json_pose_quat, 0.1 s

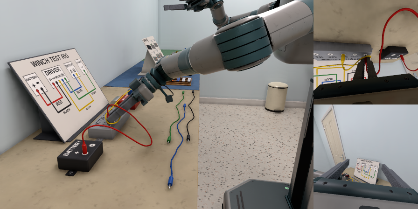R 591 -117 1267, 74 66 -7, 63 -73 -25, 128. L 728 386 869, 71 29 -64, -38 93 -1, 10. Camera 410 1128 1187, 20 -93 -32, -98 -21 0
{"right": {"position": [0.591, -0.117, 1.267], "rotation": [0.322, -0.712, -0.171, -0.601], "gripper": 0.128}, "left": {"position": [0.728, 0.386, 0.869], "rotation": [0.415, -0.176, 0.889, 0.079], "gripper": 0.010}}

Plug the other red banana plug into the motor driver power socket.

{"left": {"position": [0.727, 0.386, 0.850], "rotation": [0.413, -0.175, 0.890, 0.078], "gripper": 0.000}}
